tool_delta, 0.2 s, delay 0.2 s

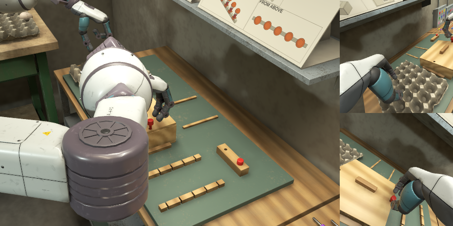R -44 652 898, 1 100 0, 87 -1 49, 25, tips 21 35 153, 30 80 154, 5 81 154. L -252 627 1298, 9 98 -20, -99 7 -12, 24, tips 21 -27 153, 22 -89 155, 8 -55 92. Base. Camera 801, 1 58 81, 100 -2 0

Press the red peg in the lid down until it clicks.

R494497494501500500499t500500500i500500500m500500500 L500500500t500500500i500500500m500500500 B500500500
